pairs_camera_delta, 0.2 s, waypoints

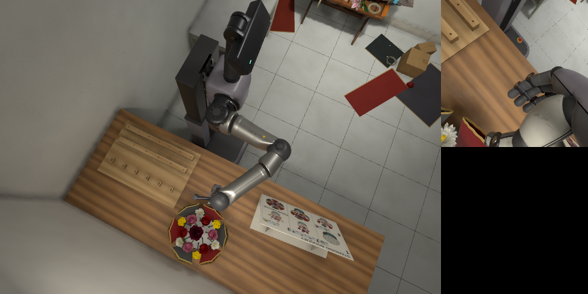R -41 220 1115, -32 57 76, 30 -70 65, 47, tips 13 10 104, 18 69 105, 4 69 105, -10 69 102. Base. Camera 1427, 1 -23 -97

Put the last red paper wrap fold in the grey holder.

done
